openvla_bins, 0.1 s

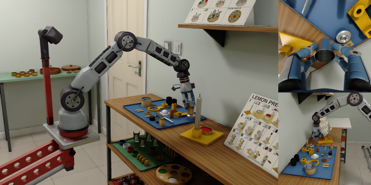R 312 81 1659, 23 97 10, 34 -18 92, 34, tips 19 -24 147, 18 26 146, -18 27 146, -18 -26 146. Base. Camera 1449, 1 -96 -26

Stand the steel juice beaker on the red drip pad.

136 136 110 130 130 128 39 128 128 128 128 128 128 128 128 128 128 128 128 128 128 128
